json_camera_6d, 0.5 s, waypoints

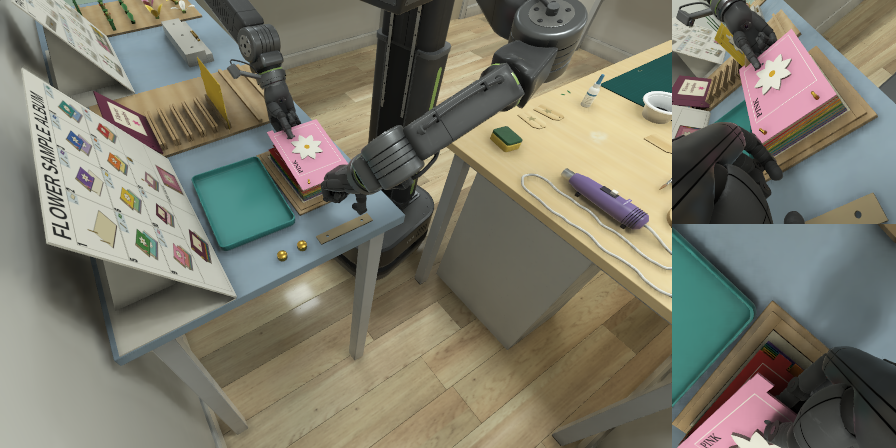R -102 -193 807, 47 83 -29, -13 39 91, 0, tips 12 33 104, 19 42 105, 4 43 105, -9 34 55, -18 33 49. L 20 -38 696, 0 65 76, 70 54 -46, 18, tips 14 -18 91, 14 -61 92, 5 -37 62, -8 -34 55, -18 -33 49. Base. Camera 1368, 1 -64 -77
{"right": {"position": [-0.102, -0.193, 0.807], "rotation": [-0.872, 0.395, -0.291, -0.126, 0.393, 0.911], "gripper": 0.000, "thumb": [0.012, 0.033, 0.104], "index": [0.019, 0.042, 0.105], "middle": [0.004, 0.043, 0.105], "ring": [-0.009, 0.034, 0.055], "little": [-0.018, 0.033, 0.049]}, "left": {"position": [0.020, -0.038, 0.696], "rotation": [0.712, -0.536, 0.453, 0.702, 0.543, -0.461], "gripper": 0.018, "thumb": [0.014, -0.018, 0.091], "index": [0.014, -0.061, 0.092], "middle": [0.005, -0.037, 0.062], "ring": [-0.008, -0.034, 0.055], "little": [-0.018, -0.033, 0.049]}, "base": [0.000, 0.000, 0.000]}

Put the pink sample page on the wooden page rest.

{"right": {"position": [-0.101, -0.202, 0.795], "rotation": [-0.870, 0.399, -0.289, -0.099, 0.432, 0.896], "gripper": 0.000, "thumb": [0.018, 0.067, 0.084], "index": [0.014, 0.023, 0.096], "middle": [0.003, 0.026, 0.094], "ring": [-0.009, 0.034, 0.051], "little": [-0.018, 0.033, 0.045]}, "left": {"position": [0.026, -0.078, 0.672], "rotation": [0.548, -0.640, 0.539, 0.837, 0.423, -0.347], "gripper": 0.018, "thumb": [0.014, -0.018, 0.091], "index": [0.014, -0.061, 0.092], "middle": [0.005, -0.037, 0.062], "ring": [-0.008, -0.034, 0.055], "little": [-0.017, -0.033, 0.050]}, "base": [0.000, 0.000, 0.000]}
